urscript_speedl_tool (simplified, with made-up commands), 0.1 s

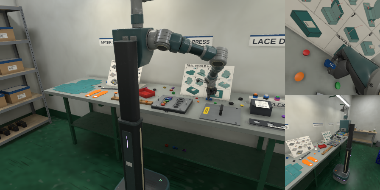R 539 578 1391, 0 100 0, 48 0 88, 9, tips 15 30 123, 16 64 125, 7 44 69, -10 41 61, -21 40 55. Base. Camera 603, -2 35 93, 100 4 0

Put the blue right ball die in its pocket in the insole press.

speedl(in_tool([0.060, -0.077, -0.197, 0.00, 0.00, 0.00]), a=5)
rq_move(255)
set_thumb([0.000, 0.000, 0.000])
set_index([0.000, 0.000, 0.000])
set_middle([0.000, 0.000, -0.010])
set_ring([0.000, 0.000, 0.000])
set_little([-0.006, -0.003, -0.014])
set_base([0.000, 0.000, 0.00])
